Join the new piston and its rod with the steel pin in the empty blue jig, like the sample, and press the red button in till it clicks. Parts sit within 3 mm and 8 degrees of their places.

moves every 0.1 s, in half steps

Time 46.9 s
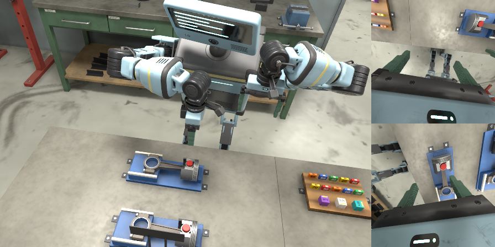C544 R514680423501600501485501401080e450635464 L568658429500600500403500525110e641628439

R502482509502500501500
hold
hold
hold
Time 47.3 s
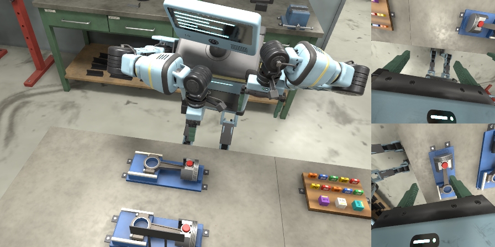C544 R514677424500600501485501401080e451634465 L568658429500600500403500525110e641628439

hold
hold
hold
hold
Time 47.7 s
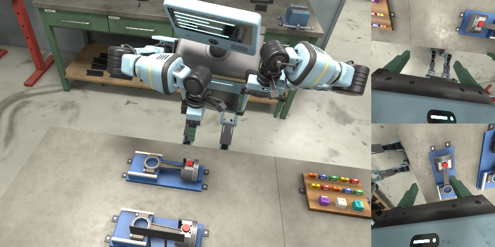C544 R514677424500600501485501401080e451634465 L568658429500600500403500525110e641628439

hold
hold
hold
hold
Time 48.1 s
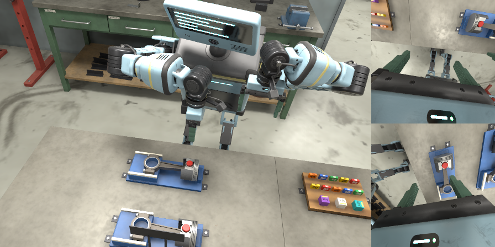C544 R514677424500600501485501401080e451634465 L568658429500600500403500525110e641628439

done
